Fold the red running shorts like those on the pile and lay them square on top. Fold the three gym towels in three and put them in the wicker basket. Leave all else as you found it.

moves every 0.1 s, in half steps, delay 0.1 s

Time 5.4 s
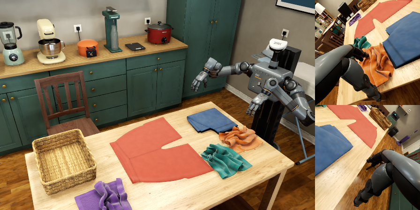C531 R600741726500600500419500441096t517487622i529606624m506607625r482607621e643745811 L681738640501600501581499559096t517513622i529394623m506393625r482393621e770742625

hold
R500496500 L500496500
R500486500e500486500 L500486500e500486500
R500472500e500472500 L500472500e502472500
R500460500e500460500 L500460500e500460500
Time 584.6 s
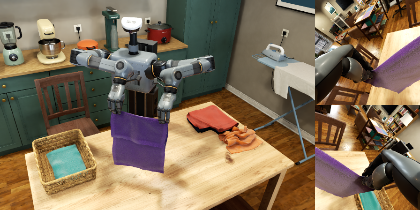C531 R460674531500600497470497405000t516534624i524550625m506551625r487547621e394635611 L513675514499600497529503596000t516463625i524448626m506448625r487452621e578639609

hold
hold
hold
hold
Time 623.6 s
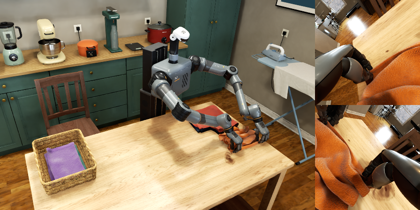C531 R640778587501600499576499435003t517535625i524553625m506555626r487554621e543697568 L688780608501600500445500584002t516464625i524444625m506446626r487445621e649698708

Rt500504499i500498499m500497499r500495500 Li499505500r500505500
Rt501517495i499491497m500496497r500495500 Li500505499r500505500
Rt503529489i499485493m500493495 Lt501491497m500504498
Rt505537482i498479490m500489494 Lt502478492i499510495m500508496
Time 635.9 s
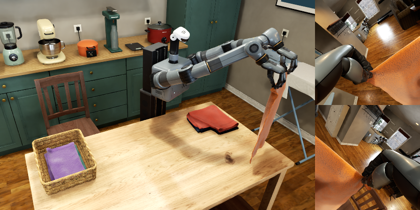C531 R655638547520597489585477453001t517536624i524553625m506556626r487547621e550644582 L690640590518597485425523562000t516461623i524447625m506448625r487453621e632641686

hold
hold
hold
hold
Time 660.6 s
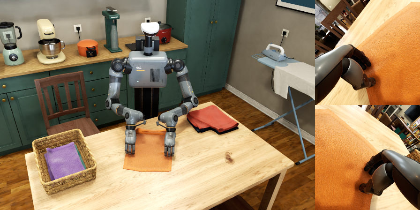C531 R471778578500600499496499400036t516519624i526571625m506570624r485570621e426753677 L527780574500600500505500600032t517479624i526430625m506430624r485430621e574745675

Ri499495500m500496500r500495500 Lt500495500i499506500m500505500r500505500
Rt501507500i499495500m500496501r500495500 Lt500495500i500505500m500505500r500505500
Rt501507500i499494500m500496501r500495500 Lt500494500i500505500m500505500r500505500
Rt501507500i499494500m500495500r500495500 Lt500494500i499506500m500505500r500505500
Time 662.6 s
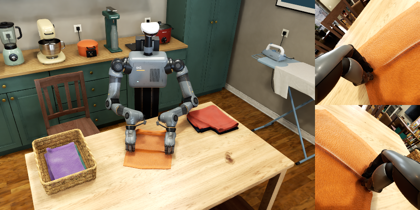C531 R471778578500600500496500400001t516531623i523547624m506549624r487548621e427753677 L527780575500600499505501600001t516466624i524450625m506449624r487452621e574745675

Rt505536485 Lm500511495
Li498522489
Rm500489495
Lt506464483m500511494
hold
hold
Rt505537484
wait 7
R498506500 L500500498
R498496500 L500490498
R498480500 L502476496
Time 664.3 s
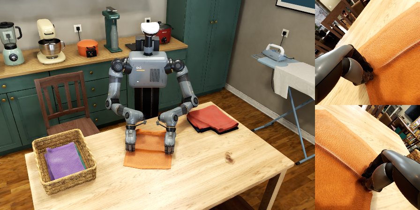C531 R471778578500600500496500400001t516531624i523547624m506549625r487548621e427753676 L527779575500600500505500600000t516466624i524449625m506449625r487452621e574745675

R498462500m500488494 L502462498
R500444500 L500448502
R500438500 L500440502
R500436500500502500500 L500436502
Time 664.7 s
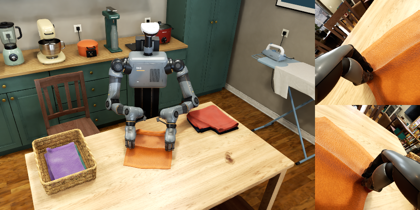C531 R471769578500600500496500400001t516531624i523547624m506549625r487548621e427753675 L527770575500600500505500600000t516466624i524449625m506449625r487452621e575744674

R500434502 L502438504
R501436506 L501438508
R501436510e500486474 L501436512
R501436512e483480468 L501436514500502500500
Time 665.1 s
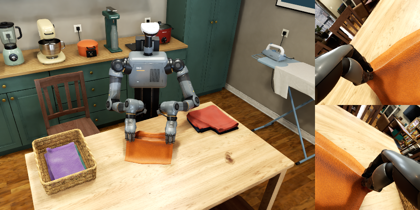C531 R471755579500600500495500400001t516531624i523547624m506549625r487548621e429751670 L527757576500600500505500600000t516466624i524449625m506449625r487452621e575741670

R499436514e481478466 L499436516
R501436514500502500500e497482470 L499436516
R501436514 L501438516
R501436512 L503436514
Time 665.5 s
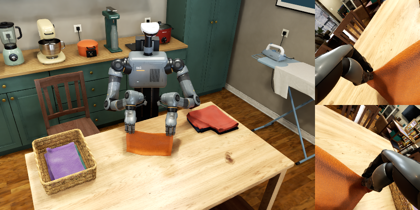C531 R471741582500600499494499400001t516531624i523547624m506549625r487548621e427747664 L527743579500600499506501600000t516466624i524449625m506449625r487452621e576739667

R501436512 L501436512502502500500
R499436510 L499434508
R499438508500502500500 L500440504
R500448504 L500450502
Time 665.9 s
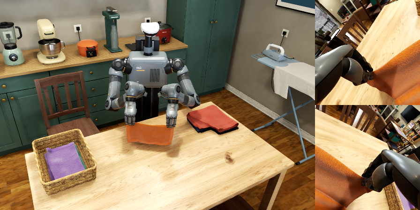C531 R471728585500600499494499400001t516531624i523547624m506549625r487548621e430743658 L527729581500600500506500600000t516466624i524449625m506449625r487452621e575735662

R500456500e452456459 L498460502498502500500e502480482
R498466500500502500500e398432450 L500466500
R492466503e413434460 L498466500498502500500
R494454503500502500500e433428462 L498452500
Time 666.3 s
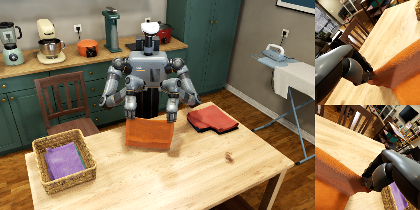C531 R471719585500600499493499400001t516531624i523547624m506549625r487548621e421734649 L527721581500600499507501600000t516466624i524449625m506449625r487452621e575731658

R498438504498504500500e437412460 L500440500498504500500
R498432502e443406465 L500434498
R498432502498504500500e456410472 L498432498498504500500e505456468
R496432502e468414477 L496432498e523442472
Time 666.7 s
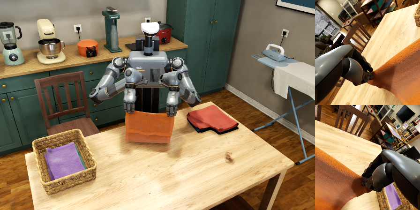C531 R470706586499600498491498400001t516531624i523547624m506549625r487548621e408717641 L527708581500600498510502600000t516466624i524449625m506449625r487452621e573725652

R496432504498504498500e473420483 L498434498498502500500e534432477
R498434504e479426488 L498436498498504502500e536430481
R498436504498502500500e485430491 L498438498498504502500e534430485
R498436504498504500500e489432493 L496438496496504500500e531428489
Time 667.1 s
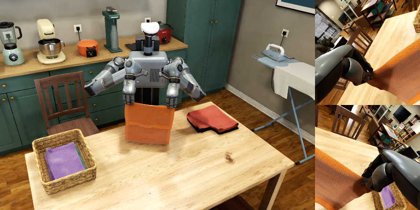C531 R470692586499600496488496401001t516531624i523547624m506549625r487548621e402699637 L526694580499600496512504599000t516466624i524449625m506449625r487452621e579711647

R496438504496504500500e490434497 L495440493496504500500e529426493
R492440503496508500500e490434501 L491442491498508502500e524428496
R488442501498510500500e489432505 L487442487498512502500e509438493
R484442497498512500500e489428509 L482442478496512502500
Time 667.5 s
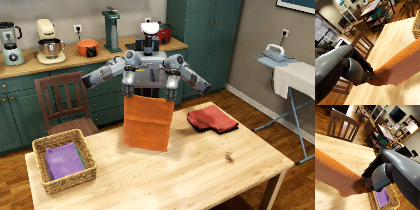C531 R469680587499600494484494402001t515531624i523547624m506549625r487548621e400685636 L525681578499600494516506598000t516466624i524449625m506449625r487452621e585695645

R478444494498512500500e484426517 L477446472496512502500
R472446493496514500500e482430522 L471448467498514500500
R471448493496514500500e484436525 L467450467498514500500
R470450495496512500500e486444525 L463450466496512502500
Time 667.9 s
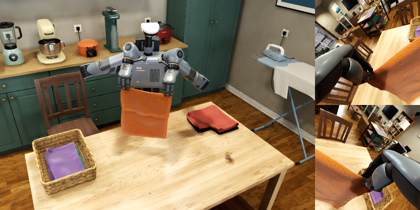C531 R464668586498600492474492404000t515531624i523547624m506549626r487548621e397670639 L519670572498600493526507596000t516466624i524449625m506449625r487452621e580686641

R470454497498512502500e490450523 L461454466496512502500
R472460497498514502500e494458520 L461460470496514502500
R474464500496516500500e496460520 L460466474496516502500
R473468506496520500500e496460522 L458470476496520502500
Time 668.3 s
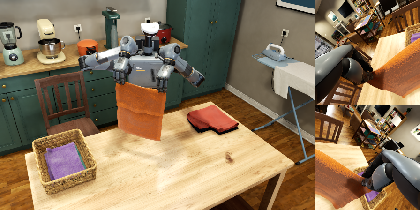C531 R458659585496599491465490407000t515531624i523547624m506550626r487548621e395659644 L511660565496600491535510593000t516466624i524449625m506449625r487452621e571677637

R473468510498522502500e498460522 L454470478496522502500
R470472515498522502500e496464524 L450472477496524502500
R472476518498522502500e493462529 L450476477496522502500
R474480518498520502500e493462531 L454482480496520502500
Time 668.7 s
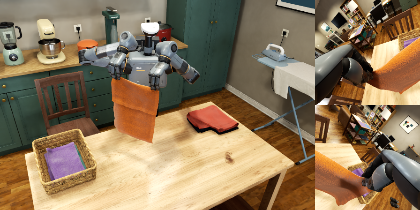C531 R452653587494599489450488414000t515531624i523547624m506550626r487548621e394650649 L501654560494599490550512586000t516466624i524449625m506449625r487452621e562670635

R478484516498516502500e493466529 L461486484496516500500
R485490513498512500500e494476524 L471490489498512500500
R489492509500510500500e497484516 L481494492498508502500
R493496505e499492508 L490498495
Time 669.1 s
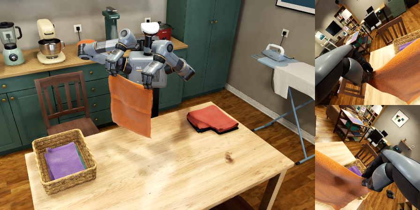C531 R447650590492599489441486420000t514531624i523546624m506550626r487548621e393643655 L493652556492599489559513580000t516466624i524449625m506449625r487452621e553665634

L498498498
hold
hold
L500500502500502500500
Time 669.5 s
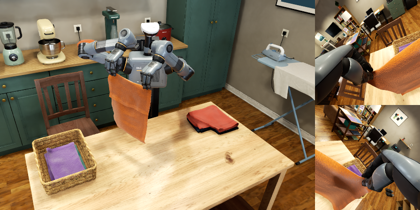C531 R447650590491599489440486421000t514531624i523546624m506550626r487548621e393642656 L492651556491599489560514579000t516466624i524449625m506449625r487452621e552665634

hold
hold
hold
hold
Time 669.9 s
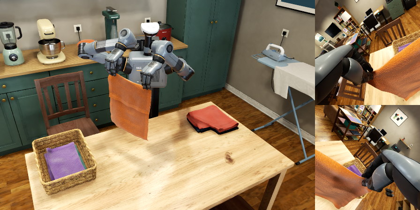C531 R447650590491599489440486421000t514531624i523546624m506550626r487548621e393642656 L492651556491599489560514579000t516466624i524449625m506449625r487452621e552665634

L500498500
hold
hold
hold
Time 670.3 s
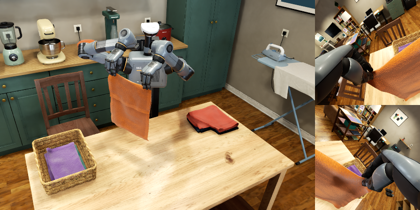C531 R447650590491599489440486421000t514531624i523546624m506550626r487548621e393642656 L492651556491599489560514579000t516466624i524449625m506449625r487452621e552665634

hold
hold
hold
hold
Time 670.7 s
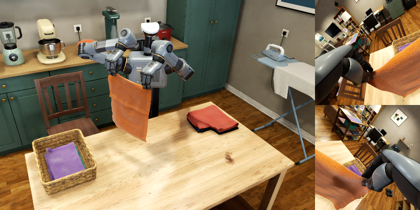C531 R447650590491599489440486421000t514531624i523546624m506550626r487548621e393642656 L492651556491599489560514579000t516466624i524449625m506449625r487452621e552665634

hold
hold
hold
hold
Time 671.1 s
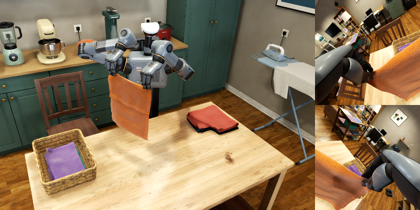C531 R447650590491599489440486421000t514531624i523546624m506550626r487548621e393642656 L492651556491599489560514579000t516466624i524449625m506449625r487452621e552665634

hold
hold
hold
hold
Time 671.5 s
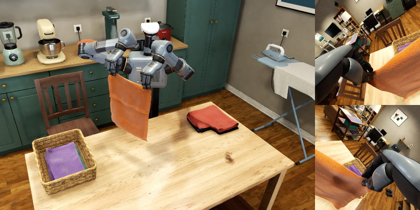C531 R447650590491599489440486421000t514531624i523546624m506550626r487548621e393642656 L492651556491599489560514579000t516466624i524449625m506449625r487452621e552665634

hold
hold
hold
hold
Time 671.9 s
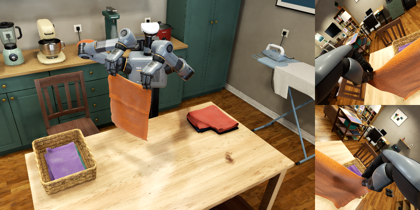C531 R447650590491599489440486421000t514531624i523546624m506550626r487548621e393642656 L492651556491599489560514579000t516466624i524449625m506449625r487452621e552665634

hold
hold
hold
hold
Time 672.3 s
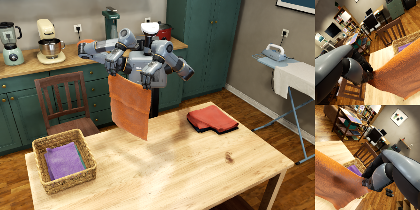C531 R447650590491599489440486421000t514531624i523546624m506550626r487548621e393642656 L492651556491599489560514579000t516466624i524449625m506449625r487452621e552665634

hold
hold
hold
hold
